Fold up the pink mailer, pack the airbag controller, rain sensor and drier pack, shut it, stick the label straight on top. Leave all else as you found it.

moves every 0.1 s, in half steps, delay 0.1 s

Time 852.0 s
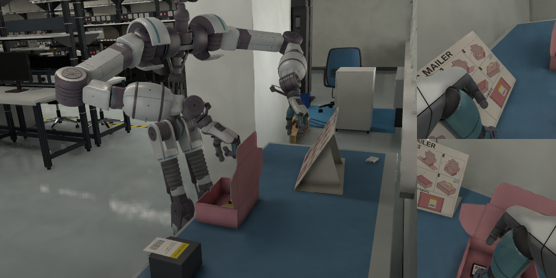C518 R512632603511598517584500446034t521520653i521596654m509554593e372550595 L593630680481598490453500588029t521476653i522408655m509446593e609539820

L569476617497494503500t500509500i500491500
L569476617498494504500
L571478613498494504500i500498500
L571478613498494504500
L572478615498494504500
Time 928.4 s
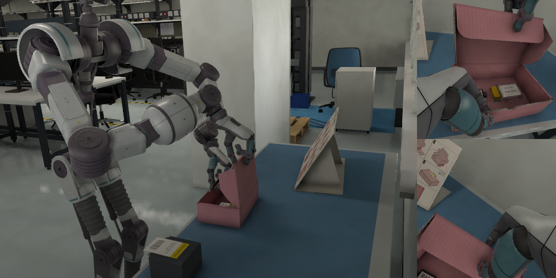C518 R520623573496600502593504463019t521530653i522586654m509554592e410585507 L496660604467577446408487538000t523449652i525433653m509445578e490572750

Ri500501500
Rt500498500i500498499
Rt501501500
R500504500t501502500 L497512501t501481493i503517493
R490506504497500492500t501503499e488500493 L500504504502496501500t500495498i501505498
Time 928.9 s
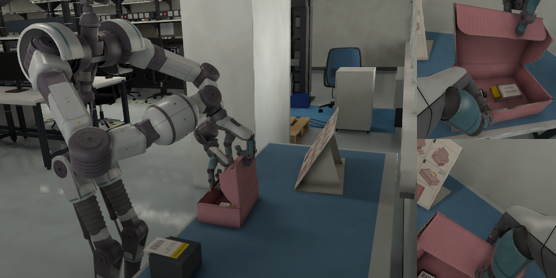C518 R520623573496600502593504463026t521524654i522587654m508554593e410585507 L496660604467577446408487538000t523449652i525433653m509445578e490572750

R479508509494500487500t501504499 L504496506502492501500t500501500i500499500
R474506511494500487500t501507499i501496500m500500498 L504494506
R478506511497500490500t500507499i501495499m500500497 L503490503
R484506507499500493500m501500496 L502480501
R488506504t500506499i501493499m501500496 L499468502t501501500i500499500
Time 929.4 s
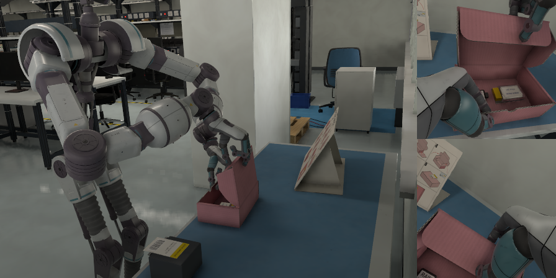C518 R516624575505600498593495463021t522529653i523587655m508554590e405587506 L497658604468578445407487535000t523452653i525430654m509445578e490572751

R490506503497500497500t500506499i501492499m500500496 L490458509t500506500i499495500m500500502
R490506504497500497500t500506499m500500496 L478454523t500513500i498488500m500501506e495468528
R487506506498500495500t500506499m500500496 L467460549t499515500i498486500m500501505e482462549
R487506506t500504499i500496499m500500496 L469468567502502501500t499514500i498486501m500501509e473456560
R486508507498500495500t500501500i500498500m500501497 L490484567505512498500t499512501i498487501m500500506e482448551
